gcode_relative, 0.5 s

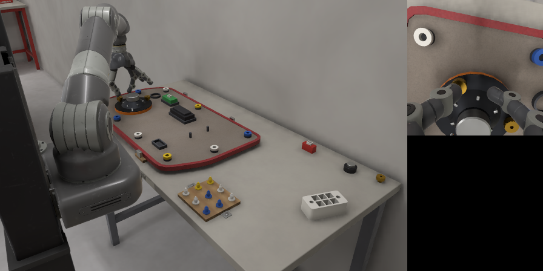R 367 680 949, -2 2 -100, 97 24 -1, 35, tips 0 -31 176, 30 124 157, 0 27 178, -30 125 157. Base. Camera -55 -757 1516, 44 76 -48, 86 -51 -2

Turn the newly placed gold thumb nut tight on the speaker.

G91 G1 X0.8 Y-1.2 Z2.0 A0.0 B0.0 C0.0 S24.6
M100 (thumb) 0.0 8.5 -0.8
M100 (middle) 0.0 -8.1 0.1
